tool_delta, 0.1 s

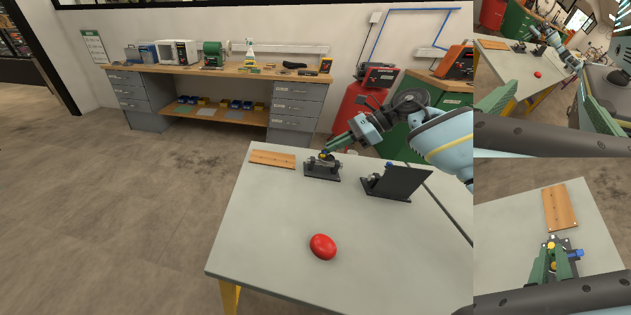R 312 317 468, -67 73 17, 26 0 97, 12. L -268 117 81, 94 24 23, 30 -38 -87, 110. Base. Camera 432, 0 61 79, 100 0 0

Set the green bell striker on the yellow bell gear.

R493501507500500500497 L500500500 B500500500
